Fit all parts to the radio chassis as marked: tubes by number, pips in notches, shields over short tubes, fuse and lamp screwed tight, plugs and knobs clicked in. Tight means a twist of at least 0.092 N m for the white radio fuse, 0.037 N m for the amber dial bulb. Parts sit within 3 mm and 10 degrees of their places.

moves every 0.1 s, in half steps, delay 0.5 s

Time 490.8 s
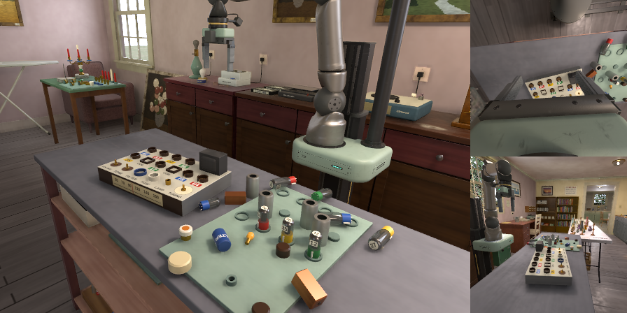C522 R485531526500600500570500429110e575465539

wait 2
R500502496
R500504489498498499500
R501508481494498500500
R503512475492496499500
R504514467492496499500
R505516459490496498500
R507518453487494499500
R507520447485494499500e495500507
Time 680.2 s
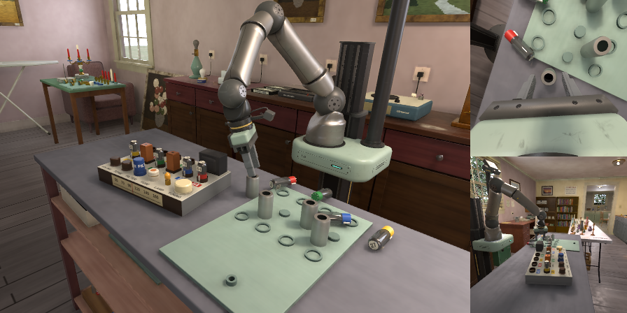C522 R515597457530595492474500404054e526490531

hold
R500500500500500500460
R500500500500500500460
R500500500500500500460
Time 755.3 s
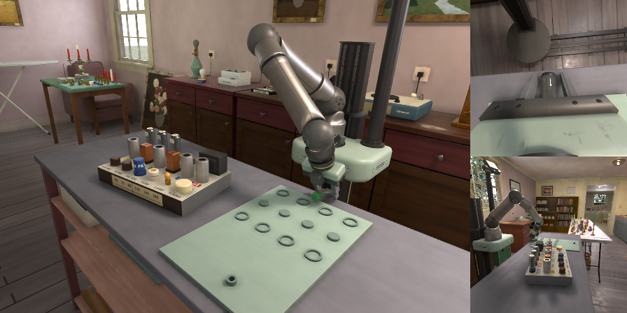C522 R571614456531590531571500429047e520508503

hold
hold
hold
R480478507503494499500
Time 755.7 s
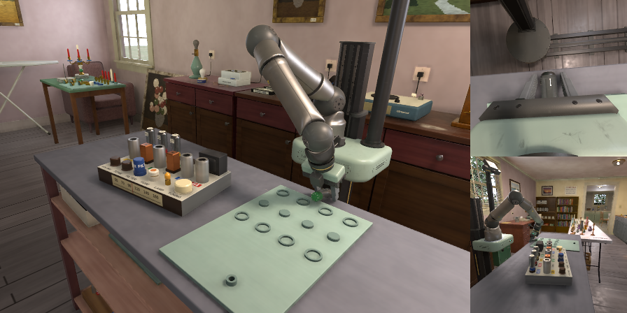C522 R571614456531590531571500429030e520508503

R455458517504488500500
R421464532507478498500
R394482543510470495500e474510541
R381492549513466494500e468522539
R378494550513466494500e475522533
R378500550514466492500e477522526
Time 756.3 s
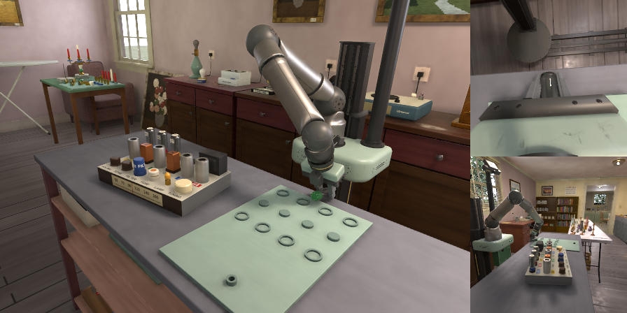C522 R568611457530590533573500432029e520505507

R381506549514466492500e476528519
R400516539511472494500
R427522530508478495500
R459524517505488498500
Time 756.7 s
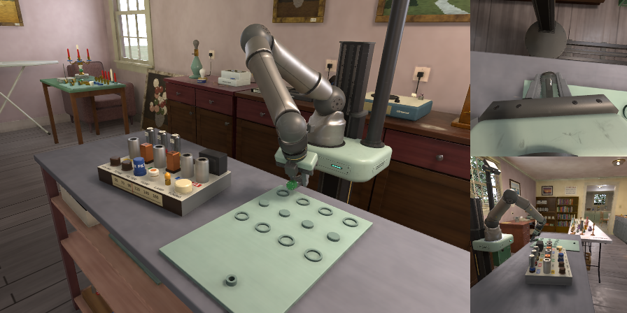C522 R544607467525586545586502450029e514508516

R487526506
R498522499
R501514498
R501508498
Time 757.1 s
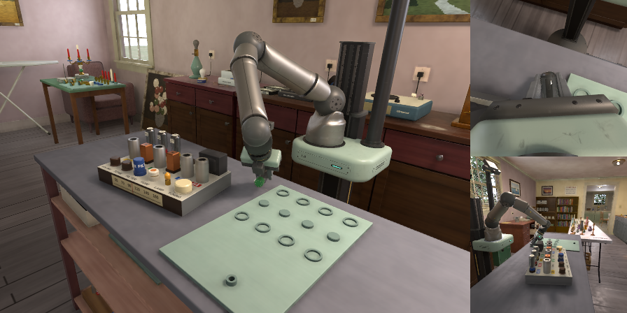C522 R521609476518580557595500470029e509514519

hold
R500500500
hold
R500500500500500500513
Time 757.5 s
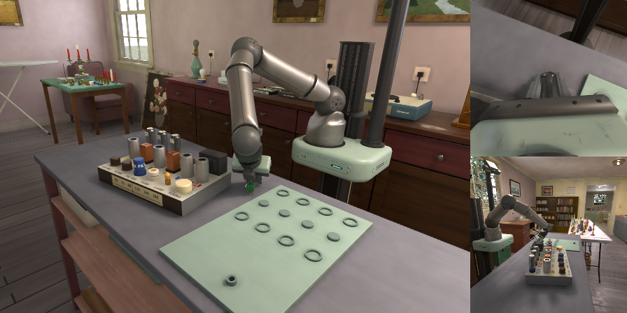C522 R517614478517579559596500473029e508517518

hold
hold
hold
hold
hold
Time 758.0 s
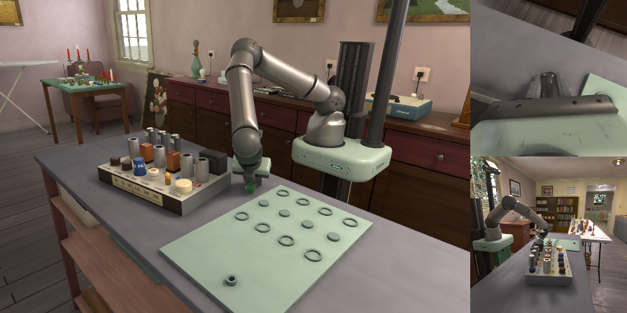C522 R518614478517579559596500473029e508517518

R500474500e505486510
R500448500497500501504e511468521
R500446500480500507500e518448548
R499458497462500511500
R498478499447500514500
R500498496440500516500
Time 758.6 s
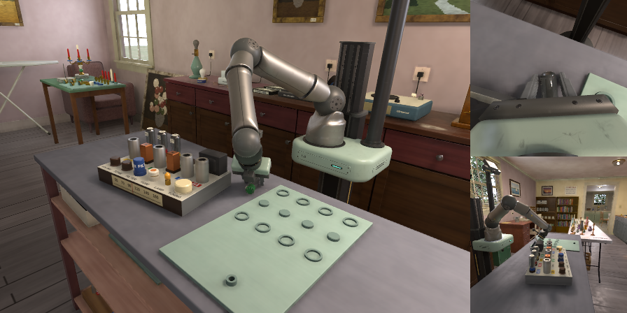C522 R518614478517579559596500473042e509516518

R500504496438500517500e531460608
R496502494438500517500
R496500494438500517500
R498498493440502518500e542478591
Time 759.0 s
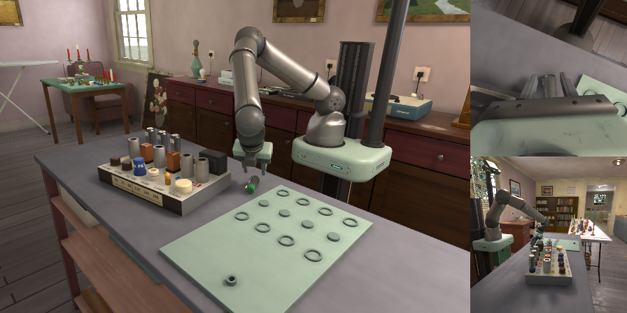C522 R517603477510593536596500473046e514503534

R498496493445502515500
R498496495453500512500
R501498498472498506500
R503498499
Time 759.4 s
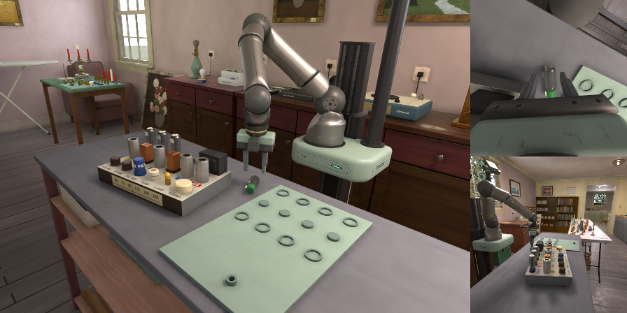C522 R517604476498600496596500473046e522494557

hold
hold
R500514500
R500528500
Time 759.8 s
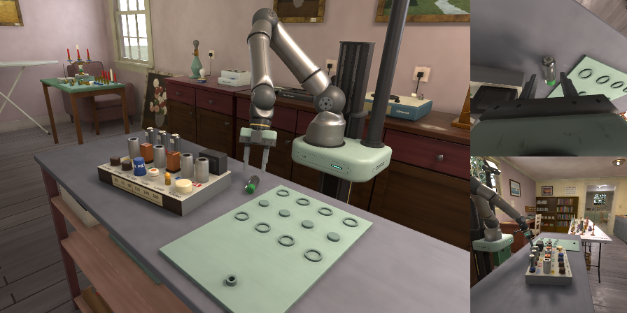C522 R517603475488591459596500473046e530490568

R498540499
R500546500
R501538498
R500524500
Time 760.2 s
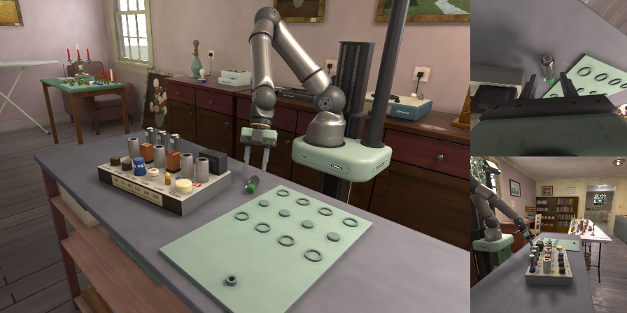C522 R517603475488590458596500473046e529491567

R500512500
hold
hold
R500500500500500500460
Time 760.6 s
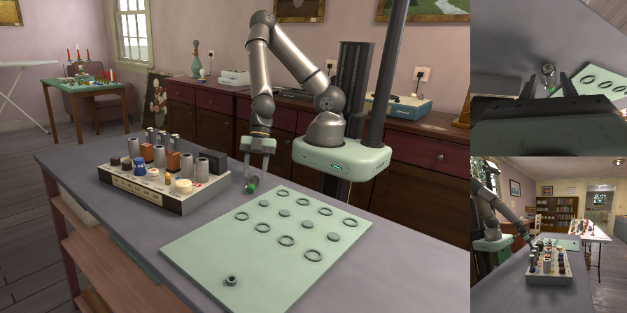C522 R517612475489590458596500474046e522496564

R500500500500500500460
R500500500500500500470
hold
hold
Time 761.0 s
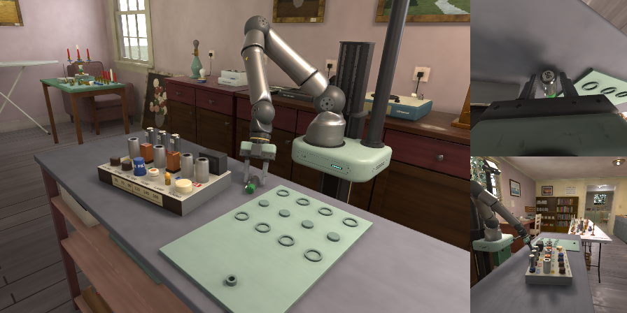C522 R517614475488590458596500473046e521498564

hold
R492468503505496504500
R481434505511494511500e572422478
R467412507521490519500e574432492
R453404512529484524500e563452503
R450396513538482525500e552464503
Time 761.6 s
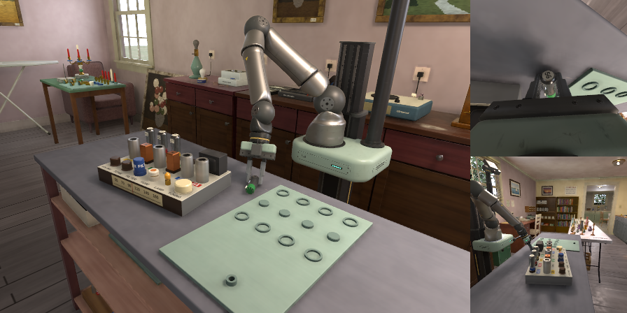C522 R517614475488590458596500473029e521498564

R447394514541480526500e543470493
R440404518548478527500e528474472
R433418519554476527500
R429442518559476525500
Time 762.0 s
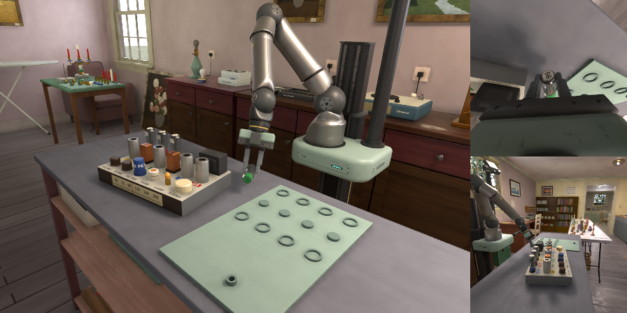C522 R511599476481593468597513480029e536484562

R428462520562476522500
R426474519564476518500e460520431
R426480521565478514500e450532434
R428486520567482511500e447538431
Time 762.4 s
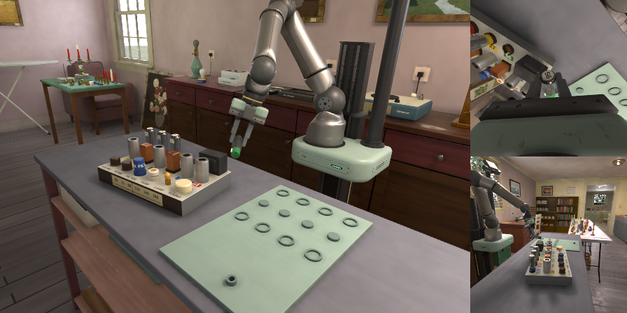C522 R498577480465594495594535505029e543478557

R431492519568484507500e446544428
R432514517569486505500e441558426
R436540516564490501500
R451558511549492500500
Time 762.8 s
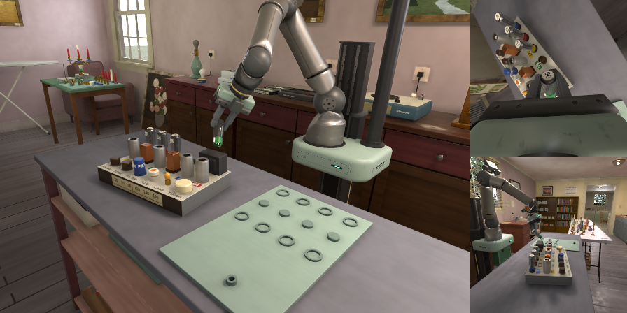C522 R481568485449579533583536543029e536481543

R467562507532496500500
R484542502516498502500
R494518500
hold
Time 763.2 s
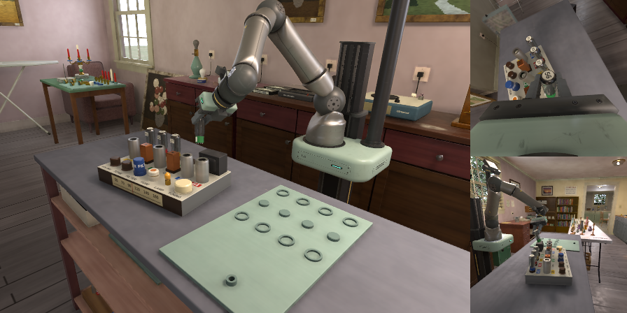C522 R468569488443557559578514562029e523493527

hold
R500508500
R500516500
R500520500
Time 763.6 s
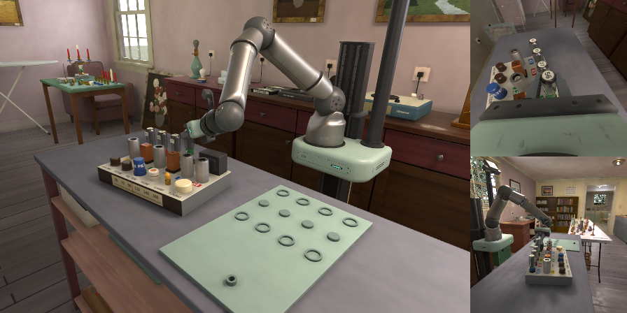C522 R462579489442544568576500565029e518502520

R500518500e489514500
R501518498
R500520500501500498500
hold
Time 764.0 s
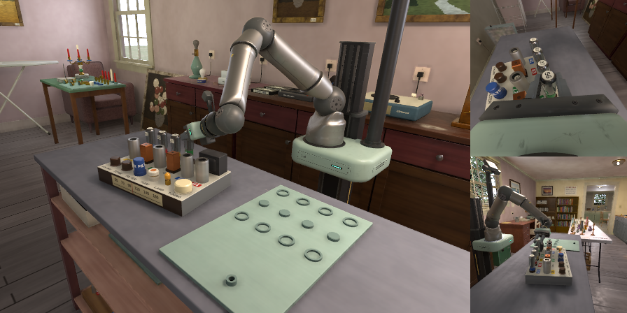C522 R462581490441544568576501565029e517502520

R500504500
hold
hold
R500512500
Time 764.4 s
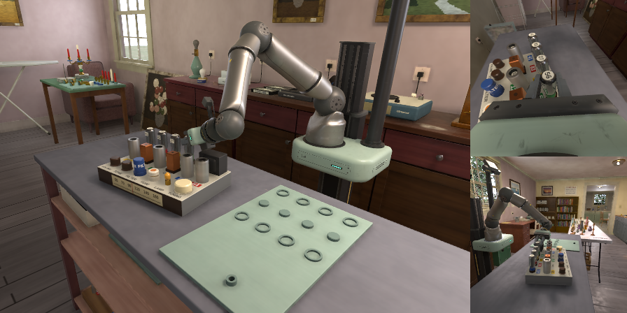C522 R462585489442544568576500565029e515505519

R500518500
R498522499
R498522499
hold
hold
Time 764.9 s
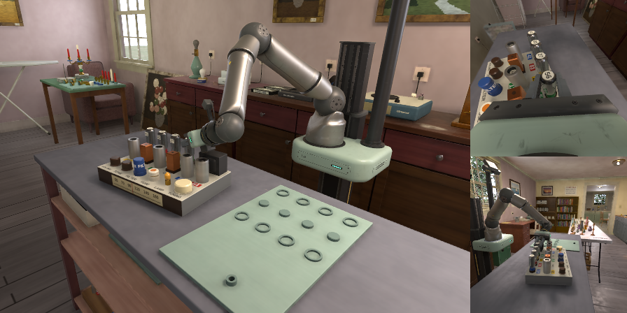C522 R462586489441543569576500565029e515506519

R498514499
R498508499
R498502499
R498498499
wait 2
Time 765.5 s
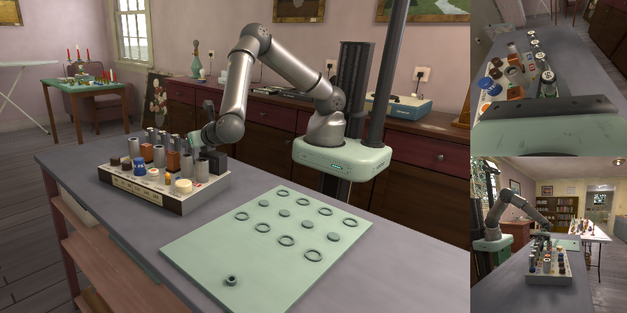C522 R462586490441543569576500565029e515506518

hold
R498498499498500499510
hold
hold
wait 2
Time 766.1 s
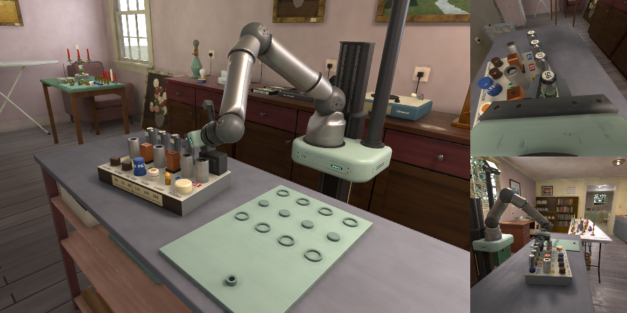C522 R462586490442543569576500565029e515505519

hold
R500472500e507486509
R504444501e517470517
R518428509e532454523
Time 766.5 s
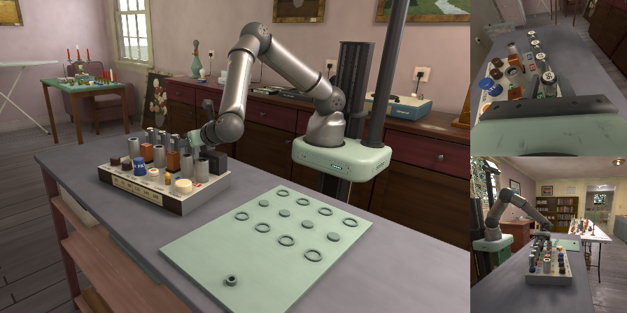C522 R462586490442544568576500565039e515505519

R531424514500500500540e542444525
R542422518500500500540e549440527
R547428522500500500540e553442529
R543440521500500500531e551450524
R535452515e542462518
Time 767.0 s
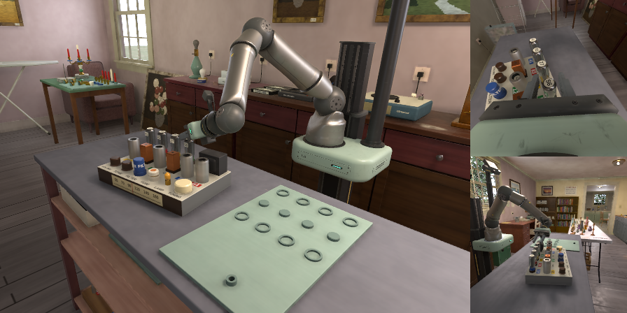C522 R464575490442544568576500565039e519499522

R518474509
R506492502
hold
hold
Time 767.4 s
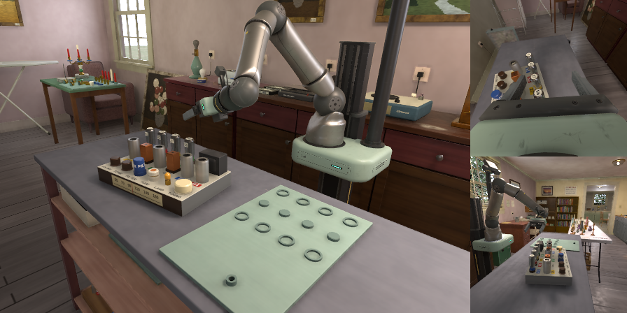C522 R474558495441544568576501565110e531486528

hold
hold
hold
hold
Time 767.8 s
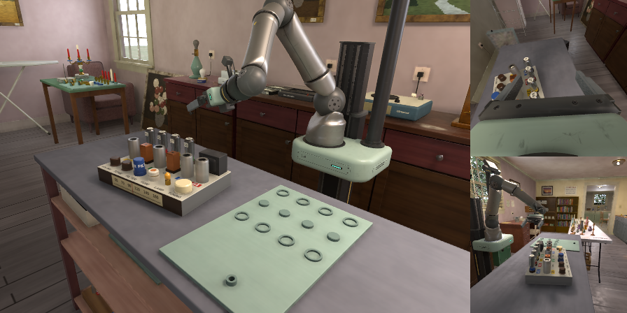C522 R476556496441544568576500565110e534484530

hold
hold
hold
hold
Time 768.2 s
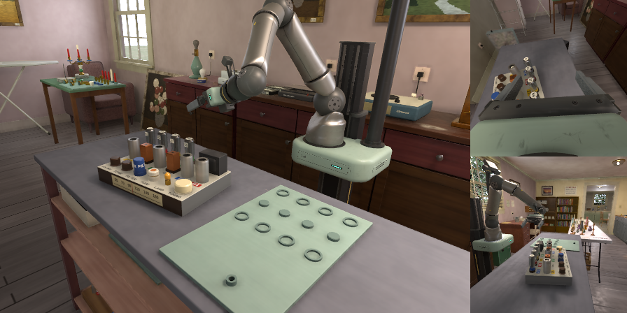C522 R476556496441544568576500565110e534484530

hold
hold
hold
hold
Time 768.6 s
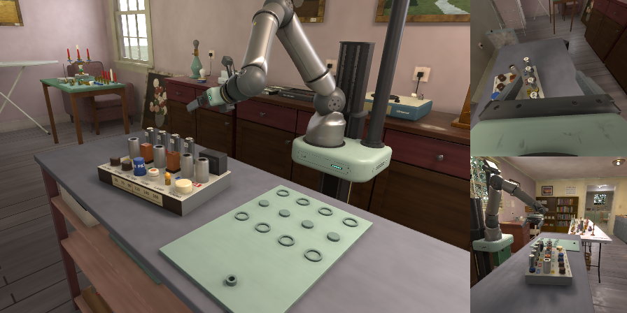C522 R476556496441544568576500565110e534484530

done
